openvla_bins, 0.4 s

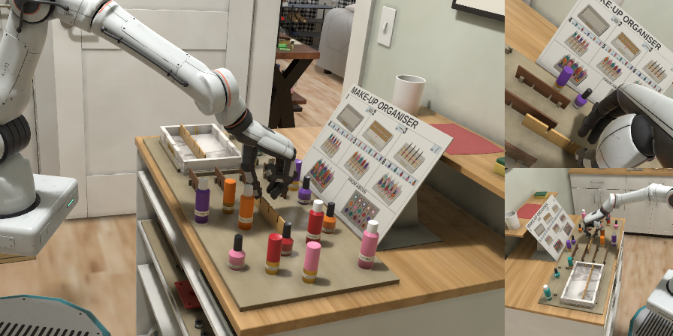R 31 51 1358, -4 91 42, 94 -12 33, 16, tips 21 48 177, 34 85 178, 9 85 178, -14 57 94, -30 56 85. Camera 668, 8 -91 -40

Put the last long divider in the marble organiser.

128 128 129 128 128 128 30 128 128 128 128 128 128 128 128 128 128 128 128 128 128 128
